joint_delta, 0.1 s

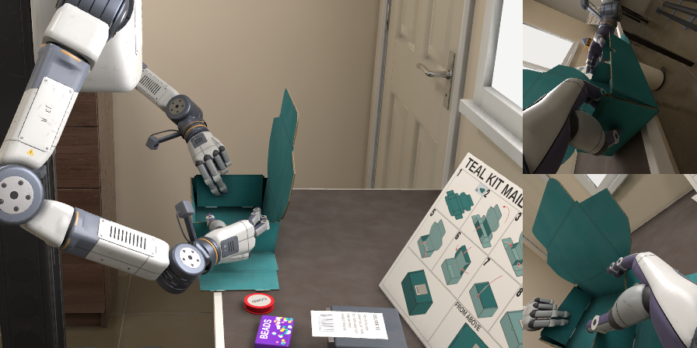R joints -28 29 -10 96 141 -47 -47, 319 -133 80, 0 100 -8, 99 1 11, 81, tips 20 2 127, 24 97 126, 8 99 126, -10 42 59, -21 41 53. L joints -17 52 -39 122 66 -17 -79, 301 102 49, 50 -27 -83, 1 95 -30, 17, tips 14 -31 123, 24 -64 125, 6 -63 126, -10 -43 56, -22 -42 51. Torso joints 766. Base. Camera 239 -1583 720, 9 93 -35, 100 -8 3

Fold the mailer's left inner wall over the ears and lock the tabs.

R500499501498500498497502t495498499i500501500m499500500r500500500l501500501 L473493534471799506221485t505474490i498516494m499516492r500501500l500500500 B500500500
